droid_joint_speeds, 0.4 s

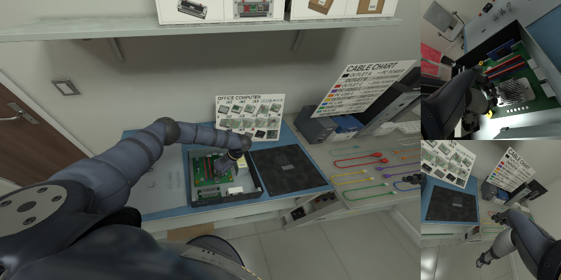R joints 83 101 -73 129 -101 64 -149, 411 -410 374, 0 0 -100, 100 0 0, 96, tips 15 -12 123, 21 106 124, 4 106 125, -13 107 122, -28 104 102. L joints 67 14 -100 72 80 -96 -165, 478 101 65, 10 -12 -99, 67 -72 16, 10, tips 16 -34 124, 23 -59 125, 6 -59 125, -10 -43 56, -22 -42 51. Torso joints 819. Base. Camera 123 28 727, 60 24 -76, 37 -93 0

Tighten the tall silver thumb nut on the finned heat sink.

[0.00, -0.01, 0.00, 0.00, 0.00, 0.01, 0.01, 0.00, 0.000, 0.000, 0.000, 0.000, 0.000, 0.000, 0.000, 0.000, 0.000, 0.000, 0.000, 0.000, 0.000, 0.000, 0.000, -0.08, 0.11, 0.18, 0.01, 0.12, 0.12, 0.59, 0.84, 0.001, 0.072, 0.027, 0.007, -0.038, 0.012, 0.001, -0.036, 0.014, 0.000, 0.000, 0.000, 0.000, 0.000, 0.000, 0.000, 0.000, 0.000, 0.000]
